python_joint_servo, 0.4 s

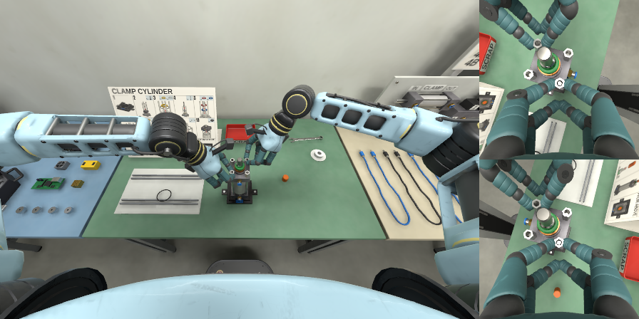R joints 86 41 -90 104 105 -68 44, 434 -43 190, -12 44 -89, 97 26 -1, 7, tips 19 -12 130, 19 12 130, -19 6 128, -19 -5 128. L joints 98 50 -105 130 -94 53 -84, 378 42 189, 12 -43 -89, -96 -27 0, 7, tips 18 12 130, 19 -11 131, -19 -5 129, -19 6 129. Torso joints 781. Base. Head 0 54. Camera 127 0 621, 58 0 -81, 0 -100 0
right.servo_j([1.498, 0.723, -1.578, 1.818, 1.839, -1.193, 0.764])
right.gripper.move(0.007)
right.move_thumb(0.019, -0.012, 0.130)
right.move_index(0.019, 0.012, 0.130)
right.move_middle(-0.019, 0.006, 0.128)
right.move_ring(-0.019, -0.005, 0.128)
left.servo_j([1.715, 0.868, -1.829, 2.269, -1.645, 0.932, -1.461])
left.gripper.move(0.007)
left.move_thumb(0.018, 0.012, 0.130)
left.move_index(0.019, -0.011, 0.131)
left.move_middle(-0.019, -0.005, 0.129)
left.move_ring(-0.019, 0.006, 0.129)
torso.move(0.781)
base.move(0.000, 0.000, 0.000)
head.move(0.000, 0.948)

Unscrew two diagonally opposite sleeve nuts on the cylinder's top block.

right.servo_j([1.483, 0.353, -1.539, 1.305, 1.952, -1.641, -0.186])
right.gripper.move(0.000)
right.move_thumb(0.019, 0.002, 0.123)
right.move_index(0.019, -0.011, 0.118)
right.move_middle(-0.019, -0.012, 0.118)
right.move_ring(-0.019, 0.013, 0.118)
left.servo_j([1.693, 0.607, -1.800, 2.411, -2.101, 1.321, -0.094])
left.gripper.move(0.000)
left.move_thumb(0.018, -0.002, 0.124)
left.move_index(0.019, 0.012, 0.119)
left.move_middle(-0.019, 0.012, 0.120)
left.move_ring(-0.019, -0.012, 0.119)
torso.move(0.782)
